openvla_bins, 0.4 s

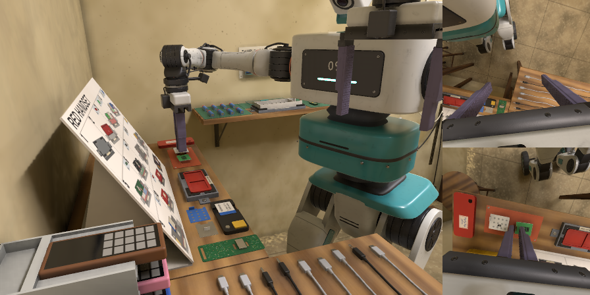R -119 -3 960, 3 94 34, 33 31 -89, 14. L 264 -55 533, 4 94 34, 62 24 -74, 128. Base. Camera 358, -4 -94 -34

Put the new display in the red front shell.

129 131 129 128 128 128 27 128 128 128 128 128 128 255 128 128 128
